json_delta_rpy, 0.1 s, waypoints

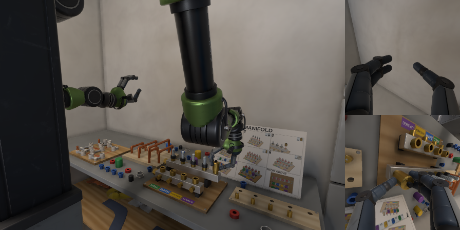R 547 -125 125, -14 48 -87, -25 83 50, 24, tips 0 -20 143, 12 21 146, -12 21 146. L 394 221 479, 88 0 47, 47 0 -88, 44, tips 0 31 145, 12 -30 147, -12 -30 147. Base. Camera -195 -395 481, 81 56 -17, 57 -82 0

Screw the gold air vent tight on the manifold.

{"right": {"position": {"x": -5.1, "y": -1.4, "z": 0.1}, "rotation": {"roll": 0.0, "pitch": 0.5, "yaw": -50.4}, "grip": 0.07, "thumb": {"thumb_x": 0.0, "thumb_y": 27.6, "thumb_z": -13.8}, "index": {"index_x": 0.0, "index_y": -24.4, "index_z": -9.8}, "middle": {"middle_x": 0.0, "middle_y": -24.3, "middle_z": -9.8}}, "left": {"position": {"x": -0.4, "y": 0.3, "z": 0.0}, "rotation": {"roll": 0.1, "pitch": -0.1, "yaw": 0.0}, "thumb": {"thumb_x": 0.0, "thumb_y": 0.2, "thumb_z": 0.0}, "index": {"index_x": 0.0, "index_y": -0.3, "index_z": 0.1}, "middle": {"middle_x": 0.0, "middle_y": -0.3, "middle_z": 0.1}}, "base": {"forward": -0.3, "left": -0.3, "turn_left": 0.0}}
